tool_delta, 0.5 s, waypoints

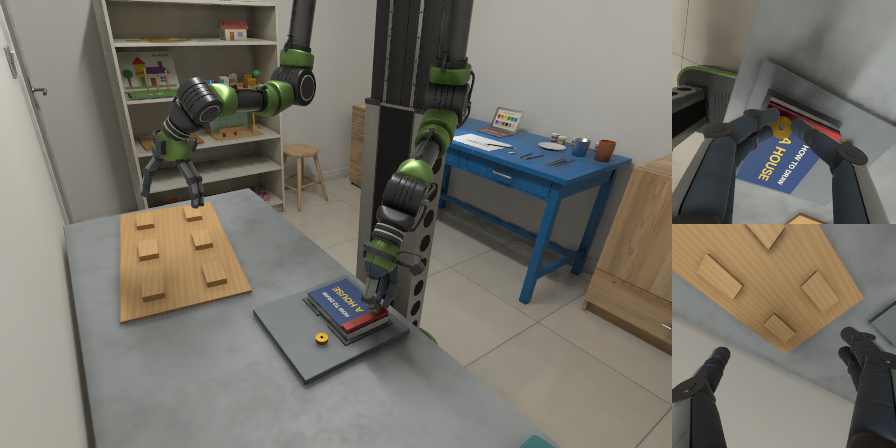R -378 388 875, -9 98 -17, 96 5 -26, 122, tips 0 -70 146, 12 69 147, -12 69 147. L 103 537 680, 0 100 0, -59 0 -81, 15, tips 0 16 145, 12 -13 146, -12 -19 147. Base. Camera 611, 1 46 89, 100 -2 0

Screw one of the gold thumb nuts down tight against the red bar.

R500500500500500500499t500501500i500499500m500500500 L486500499500500500485t500497499i500500500m500508497 B500500500
